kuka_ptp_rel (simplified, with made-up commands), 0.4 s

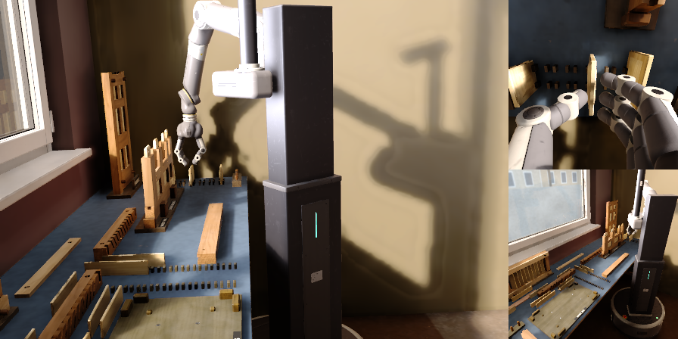R joints -2 69 -3 81 2 33 -74, 676 12 113, 3 4 -100, 54 84 5, 16, tips 0 -21 175, 30 19 178, 0 19 178, -30 19 178. Torso joints 982. Base. Camera -1325 980 529, 82 -53 -21, -55 -83 -4

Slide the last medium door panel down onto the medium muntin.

PTP_REL {A1 -0.32, A2 3.37, A3 -0.47, A4 -2.59, A5 1.51, A6 -0.81, A7 -0.67}
GRIP(15.3)
SET_thumb({thumb_x 0.0, thumb_y -0.7, thumb_z -0.2})
SET_index({index_x 0.0, index_y -0.7, index_z -1.1})
SET_middle({middle_x 0.0, middle_y -0.7, middle_z -1.1})
SET_ring({ring_x 0.0, ring_y -0.7, ring_z -0.4})
SET_torso({t1 1.0})
